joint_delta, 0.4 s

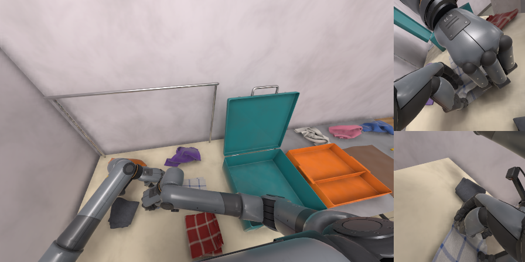R joints 22 18 -66 107 38 -61 -18, 340 140 20, 0 1 -100, -1 100 1, 0, tips 17 43 121, 24 57 124, 6 56 123, -13 53 121. L joints 4 32 -23 109 65 -76 -60, 436 132 18, 1 -4 -100, -1 100 -4, 33, tips 16 -22 124, 26 -72 125, 6 -71 125, -15 -72 121. Torso joints 725. Base. Head -10 45. Camera 130 -14 682, 70 -12 -71, -17 -98 0

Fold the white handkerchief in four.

R500500500501500500500500t501506498i500495498m500499499r500500500 L503496495495497500504476t501482496i499509498m500506499r501506500 B500500500
